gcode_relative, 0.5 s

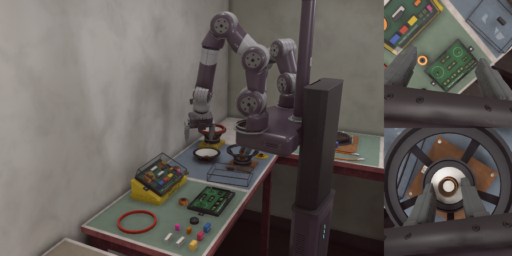R 298 -201 71, 26 32 -91, 78 -62 0, 41. L 302 196 281, 27 -24 -93, -68 -73 -1, 94. Base. Camera -565 1387 828, 57 -75 -32, -80 -60 -2

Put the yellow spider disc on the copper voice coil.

T1 G91 G1 X0.2 Y-5.4 Z41.5 A0.1 B0.1 C-1.0 S41.1
